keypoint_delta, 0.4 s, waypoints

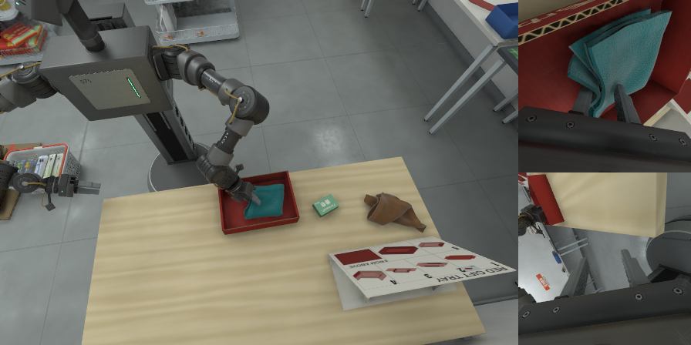R -685 908 396, 81 58 12, -57 82 -9, 50. L -42 959 355, 52 83 -20, 77 -56 -30, 32. Base. Camera 995, -2 89 45, 100 2 0

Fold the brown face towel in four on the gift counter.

R500500500 L488498496500502501499501501 B500500500
